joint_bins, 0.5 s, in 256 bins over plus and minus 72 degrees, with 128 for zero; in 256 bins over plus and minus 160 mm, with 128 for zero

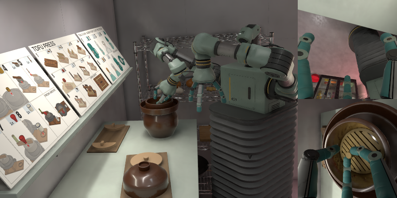R joints 134 44 -123 138 -133 132 107, 369 -343 1016, 17 -61 -78, -21 75 -63, 23, tips 0 -27 147, 14 7 147, -13 7 147. L joints 123 23 -91 93 -103 124 -61, 445 84 1121, 0 0 -100, 0 -100 0, 142, tips 0 82 147, 71 -41 147, -71 -41 147. Torso joints 283. Base. Camera 1284 931 1524, -53 -79 -30, -81 57 -8

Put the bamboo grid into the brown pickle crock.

128 128 128 128 128 128 128 53 128 125 128 137 130 130 119 131 130 128 128 128 128 128 128 128 255 128 128 128 128 128 128 128 128 128 128 128 128 128
